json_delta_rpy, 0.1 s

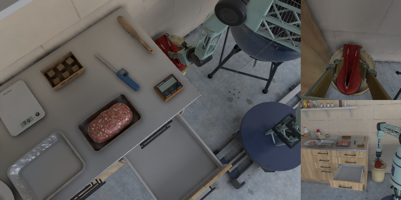R 237 -858 508, -5 -62 -78, -100 10 -1, 62. Camera 851 -339 2019, -17 -22 -96, -79 62 0

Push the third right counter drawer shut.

{"arm": {"position": {"x": -1.7, "y": 18.7, "z": 14.5}, "rotation": {"roll": 0.4, "pitch": -0.1, "yaw": 0.4}, "grip": 0.12}}
